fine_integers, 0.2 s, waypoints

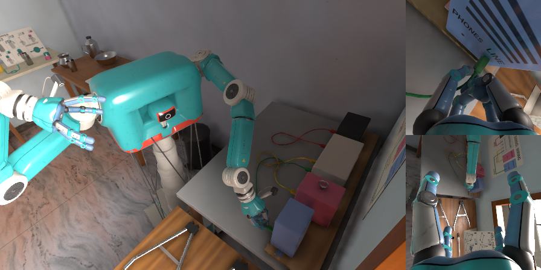R 336 -261 501, 38 76 -53, 92 -37 12, 126, tips 0 -73 123, 72 0 123, 0 72 123, -72 0 123. L 639 72 51, 55 13 -82, 80 20 57, 0, tips 0 -16 97, 7 0 125, 0 16 73, -7 0 124. Base. Camera 884 -272 834, -65 38 -65, 57 81 -10
33587,-26120,50134,-19514,-14134,-11872,12610,0,-7256,12321,7237,0,12328,0,7237,12328,-7239,0,12327,63886,7214,5130,16549,21190,6601,0,0,-1642,9704,736,0,12464,0,1550,7290,-651,0,12441,0,0,0

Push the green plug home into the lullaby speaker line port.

33902,-26055,50055,-19528,-14124,-11835,12610,0,-7253,12323,7235,0,12329,0,7235,12329,-7235,0,12329,64285,7497,5295,16371,21132,6841,0,0,-2351,8523,376,0,12324,0,1700,7890,-519,0,12301,5,1,4
